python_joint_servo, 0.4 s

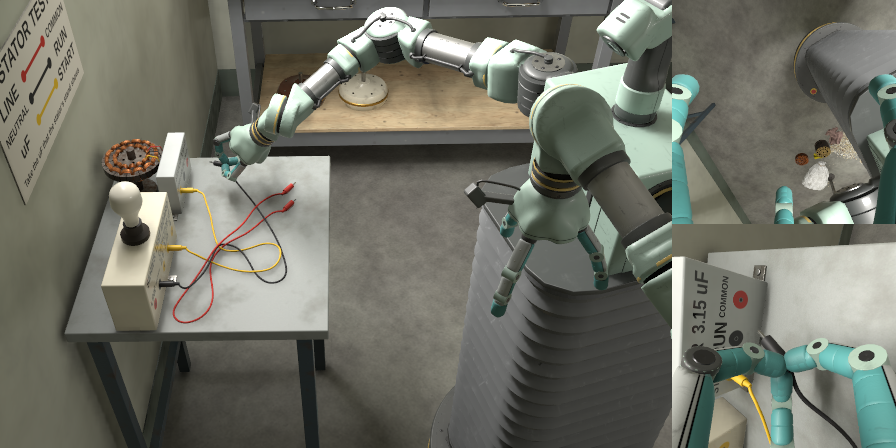R joints 84 63 -105 84 61 -64 -77, 608 -564 68, 52 -43 -74, -55 50 -67, 2, tips 0 -6 130, 9 4 132, -10 4 133. L joints 130 49 -80 118 -101 143 -66, 307 228 426, 0 0 -100, 0 -100 0, 142, tips 0 82 147, 71 -41 147, -71 -41 147. Torso joints 351. Base. Camera 737 810 1160, -20 -70 -69, -96 29 -2
right.servo_j([1.458, 1.101, -1.836, 1.466, 1.059, -1.124, -1.339])
right.gripper.move(0.002)
right.move_thumb(0.000, -0.006, 0.130)
right.move_index(0.009, 0.004, 0.132)
right.move_middle(-0.010, 0.004, 0.133)
left.servo_j([2.268, 0.862, -1.388, 2.061, -1.771, 2.494, -1.160])
left.gripper.move(0.142)
left.move_thumb(0.000, 0.082, 0.147)
left.move_index(0.071, -0.041, 0.147)
left.move_middle(-0.071, -0.041, 0.147)
torso.move(0.351)
base.move(0.000, 0.000, 0.000)

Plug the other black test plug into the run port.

right.servo_j([1.419, 1.109, -1.870, 1.273, 1.039, -0.580, -1.977])
right.gripper.move(0.000)
right.move_thumb(0.000, -0.004, 0.129)
right.move_index(0.001, 0.001, 0.127)
right.move_middle(-0.001, 0.001, 0.127)
